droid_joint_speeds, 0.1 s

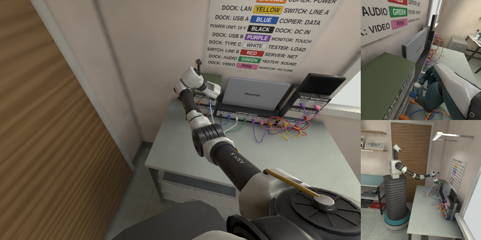R joints 52 7 46 -43 -94 123, 612 -439 1002, 38 -29 -88, -55 -84 4, 2, tips 18 34 107, 18 57 109, 7 45 63, -10 42 56, -22 42 51. Torso joints 396. Base. Head -21 47. Camera 73 -33 1498, 63 -25 -74, -37 -93 0

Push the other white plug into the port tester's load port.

[0.12, 0.02, -0.22, 0.01, 0.10, 0.05, 1.00, 0.000, 0.000, 0.000, 0.000, 0.000, 0.000, 0.000, 0.000, 0.000, 0.000, 0.000, 0.000, 0.000, 0.000, 0.000, 0.000, 0.000, 0.000, 0.00, 0.00, 0.00]
